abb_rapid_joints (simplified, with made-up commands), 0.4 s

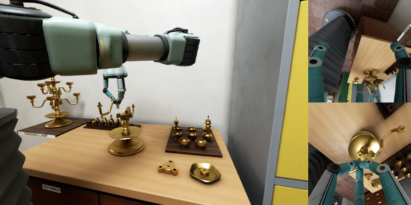R joints 109 83 -92 126 -125 131 -72, 322 -412 1106, -3 -2 -100, -36 -93 2, 3, tips 0 -11 146, 7 4 145, -9 5 146. L joints 89 30 -64 106 -116 125 40, 429 73 1153, -14 -28 -95, 99 4 -15, 142, tips 0 82 147, 71 -41 147, -71 -41 147. Torso joints 431. Base. Camera -272 -296 1198, 89 -42 -18, -43 -90 -2
T_ROB_R: MoveAbsJ [109.0,82.8,-91.8,126.2,-125.1,131.0,-71.8], v10, fine, tool0;
T_ROB_R: g_MoveTo 3.4;
T_ROB_R: Set_thumb [0.0,-10.9,146.1];
T_ROB_R: Set_index [6.6,3.5,144.6];
T_ROB_R: Set_middle [-9.3,5.4,146.3];
T_ROB_L: MoveAbsJ [88.6,30.4,-64.0,105.9,-116.2,124.7,40.0], v10, fine, tool0;
T_ROB_L: g_MoveTo 142.1;
T_ROB_L: Set_thumb [0.0,82.0,146.6];
T_ROB_L: Set_index [71.1,-41.0,146.5];
T_ROB_L: Set_middle [-71.1,-41.0,146.5];
Set_torso [430.6];
Set_base [0.0,0.0,0.0];

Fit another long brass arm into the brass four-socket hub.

T_ROB_R: MoveAbsJ [109.9,88.6,-92.8,131.0,-126.3,132.4,-91.3], v100, fine, tool0;
T_ROB_R: g_MoveTo 0.0;
T_ROB_R: Set_thumb [0.0,2.4,138.8];
T_ROB_R: Set_index [-3.4,-2.5,138.6];
T_ROB_R: Set_middle [6.7,-8.1,134.3];
T_ROB_L: MoveAbsJ [88.6,30.4,-64.1,105.7,-116.2,124.7,39.8], v10, fine, tool0;
Set_base [0.1,-0.1,0.0];
